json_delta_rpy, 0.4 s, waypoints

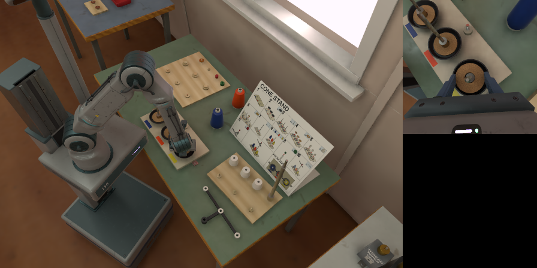R 321 275 56, -25 38 -89, 84 55 0, 65. Base. Camera 787 -326 1236, -30 49 -82, 85 52 0

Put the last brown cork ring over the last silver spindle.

{"arm": {"position": {"x": 0.1, "y": 0.3, "z": -5.6}, "grip": 0.54}}
